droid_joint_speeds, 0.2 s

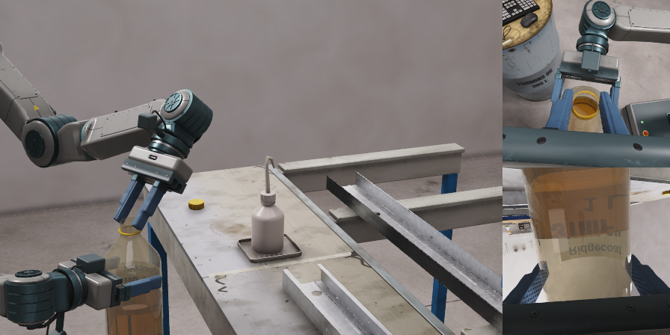R joints 34 0 64 77 -76 -78, 737 -40 1110, 26 95 -17, -96 26 1, 97. L joints 58 -12 53 41 -107 103, 738 -40 1211, -14 -69 -71, -98 20 1, 33. Torso joints 943. Camera 1484 -1106 1771, -41 84 -34, 90 44 0

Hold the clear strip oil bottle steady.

[0.00, 0.00, 0.00, 0.00, 0.00, 0.00, 0.21, 0.00, 0.00, 0.00, 0.00, 0.00, 0.00, 1.00, 0.000]
